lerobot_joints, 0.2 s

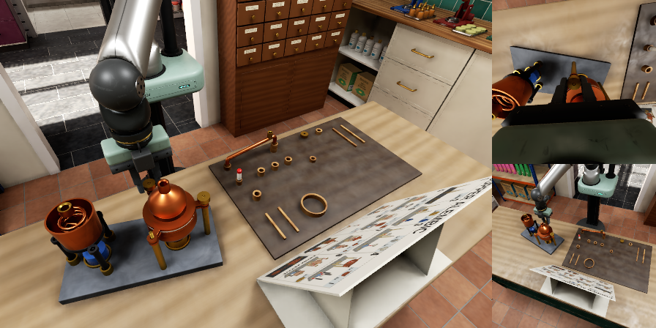R joints -10 48 -38 82 32 61 146, 625 -145 156, 0 0 -100, 1 100 0, 26. Torso joints 582. Base. Camera 1053 -181 588, -61 39 -69, 51 86 4
{"j1.pos": -9.6, "j2.pos": 47.9, "j3.pos": -38.2, "j4.pos": 81.9, "j5.pos": 31.9, "j6.pos": 61.2, "j7.pos": 145.7, "grip.pos": 23, "t1.pos": 582.0, "forward.pos": 0.0, "left.pos": 0.0, "turn_left.pos": 0.0}

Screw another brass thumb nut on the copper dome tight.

{"j1.pos": -9.5, "j2.pos": 48.0, "j3.pos": -38.2, "j4.pos": 81.9, "j5.pos": 31.9, "j6.pos": 61.2, "j7.pos": 145.6, "grip.pos": 0, "t1.pos": 581.9, "forward.pos": 0.0, "left.pos": 0.0, "turn_left.pos": 0.0}
